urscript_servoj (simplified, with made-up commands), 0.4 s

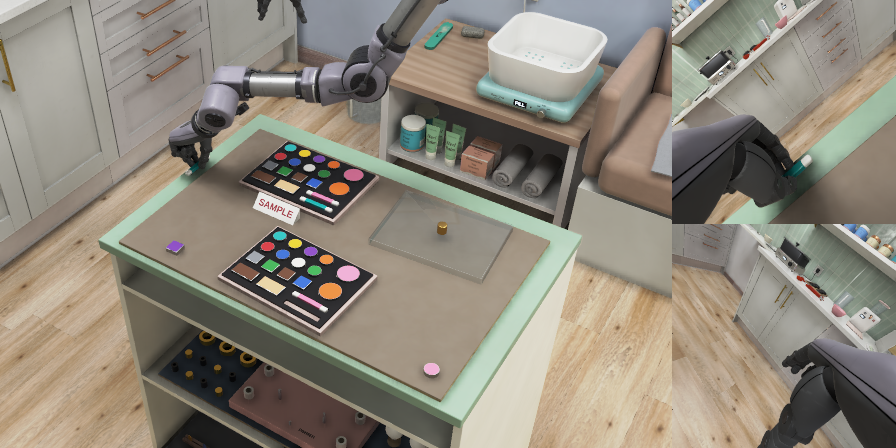R joints 10 9 89 9 -62 0, 544 -327 104, 0 0 -100, 100 0 0, 96, tips 15 -12 123, 26 105 124, 5 106 125, -16 106 122, -40 102 103. L joints 23 2 61 22 -52 -34, 589 247 24, 0 0 -100, -91 42 0, 7, tips 15 -34 124, 21 -57 125, 5 -56 125, -11 -40 65, -27 -38 59. Torso joints 586. Base. Camera -82 1749 1222, 17 -74 -65, -97 -23 0
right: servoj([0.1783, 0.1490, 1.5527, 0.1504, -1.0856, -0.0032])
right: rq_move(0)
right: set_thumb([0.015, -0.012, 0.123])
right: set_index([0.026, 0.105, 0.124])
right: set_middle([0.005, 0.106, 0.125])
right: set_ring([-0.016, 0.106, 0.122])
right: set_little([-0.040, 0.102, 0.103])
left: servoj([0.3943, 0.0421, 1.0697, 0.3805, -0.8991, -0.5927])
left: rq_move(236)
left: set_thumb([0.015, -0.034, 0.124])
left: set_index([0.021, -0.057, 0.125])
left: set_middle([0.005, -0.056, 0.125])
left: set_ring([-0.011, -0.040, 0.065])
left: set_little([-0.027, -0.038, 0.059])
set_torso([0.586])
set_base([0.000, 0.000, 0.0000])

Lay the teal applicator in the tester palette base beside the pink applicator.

left: servoj([0.2236, 0.1113, 1.4278, 0.3051, -1.0350, -0.3358])
left: rq_move(255)
left: set_thumb([0.016, -0.046, 0.121])
left: set_index([0.021, -0.052, 0.123])
left: set_middle([0.005, -0.050, 0.123])
left: set_ring([-0.011, -0.040, 0.061])
left: set_little([-0.027, -0.038, 0.055])
set_base([0.000, 0.000, 0.0002])
